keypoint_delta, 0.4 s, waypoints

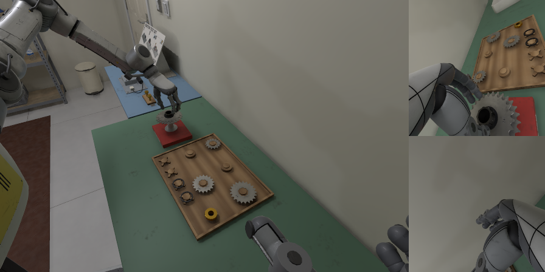R 93 146 69, -11 3 99, 95 31 10, 104, tips 9 -10 133, 25 112 135, 7 113 135, -11 113 131. L -170 512 798, 4 100 0, -88 4 48, 48, tips 13 -19 134, 26 -83 136, 7 -83 136, -11 -43 71. Base. Camera 654, -2 64 77, 100 3 0

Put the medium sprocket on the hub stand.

R500500499500500501500500501 L502497484498500520526496508t499509500i500491500m500491500r500500500 B500500500
